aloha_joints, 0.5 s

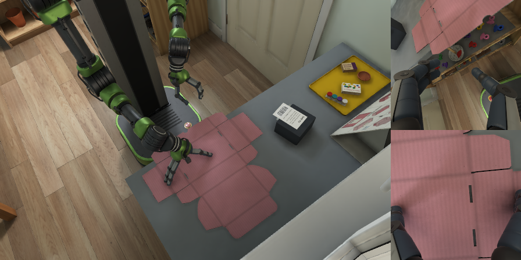R joints -9 9 81 39 -65 81, 606 -89 720, 42 -2 -91, -1 -100 2, 126, tips 0 -103 127, 12 102 129, -12 104 127. L joints -31 -33 126 14 -69 69, 347 102 774, 67 10 -73, -44 -75 -50, 59, tips 0 39 145, 12 -37 147, -12 -37 147. Torso joints 584. Base. Camera 1077 -255 1845, -47 22 -86, 55 83 -9
[-0.533, -0.573, 2.202, 0.249, -1.206, 1.208, 0.47, 0.000, 0.039, 0.145, 0.012, -0.037, 0.147, -0.012, -0.037, 0.147, -0.150, 0.156, 1.413, 0.680, -1.142, 1.411, 1.00, 0.000, -0.103, 0.127, 0.012, 0.102, 0.129, -0.012, 0.104, 0.127, 0.584, 0.000, 0.000, 0.000]

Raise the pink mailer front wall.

[-0.531, -0.573, 2.205, 0.250, -1.210, 1.207, 0.47, 0.000, 0.039, 0.146, 0.012, -0.038, 0.147, -0.012, -0.038, 0.147, -0.172, 0.018, 1.551, 0.667, -1.135, 1.437, 1.00, 0.000, -0.103, 0.127, 0.012, 0.102, 0.129, -0.012, 0.100, 0.130, 0.583, 0.000, 0.000, 0.000]
